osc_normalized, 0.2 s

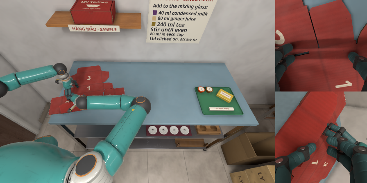R 481 55 76, 47 56 -68, 23 67 71, 18, tips 0 -18 144, 12 18 146, -12 18 146. L 579 122 18, -1 -1 -100, 100 -1 -1, 102, tips 0 60 146, 12 -60 146, -12 -58 147. Base. Camera 26 -367 833, 60 3 -80, 7 -100 2

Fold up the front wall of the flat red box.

[0.000, 0.000, 0.011, 0.000, 0.000, 0.000, 0.73, 0.000, 0.001, 0.006, 0.000, 0.000, 0.000, 0.000, 0.000, 0.000, 0.000, 0.000, 0.000, 0.000, 0.000, 0.000, -0.56, 0.000, 0.000, 0.000, 0.000, 0.000, 0.000, 0.000, -0.007, 0.002, 0.000, 0.000, 0.000]
